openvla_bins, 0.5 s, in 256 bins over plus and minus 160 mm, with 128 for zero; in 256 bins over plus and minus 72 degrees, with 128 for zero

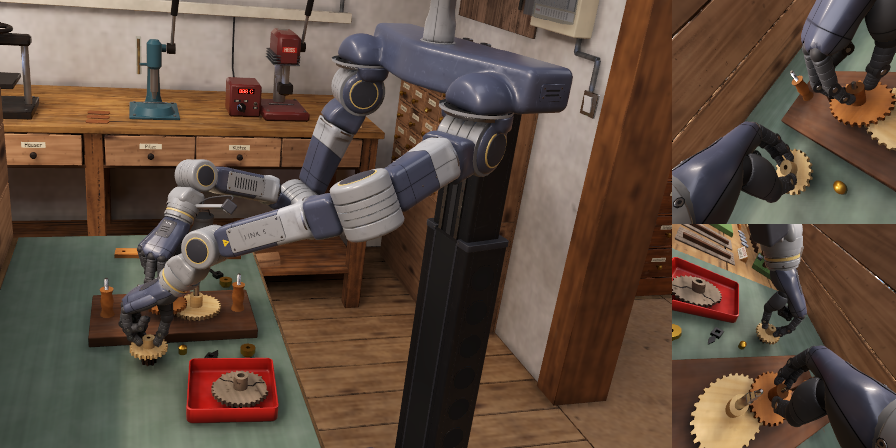R -338 129 1437, -9 94 33, -43 27 -86, 15, tips 15 30 124, 24 59 126, 6 61 125, -10 43 56, -22 42 51. L -341 206 1306, -9 92 38, 98 15 -13, 15, tips 15 -29 124, 24 -60 125, 6 -60 125, -10 -40 66, -21 -39 59. Base. Camera 777, 9 -92 -38

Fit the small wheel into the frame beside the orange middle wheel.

129 112 122 128 128 128 83 128 118 129 128 139 128 128 137 128 128 127 130 128 127 130 128 128 128 128 128 128 1 129 122 126 127 132 127 128 132 126 128 128 124 128 127 125 128 128 128
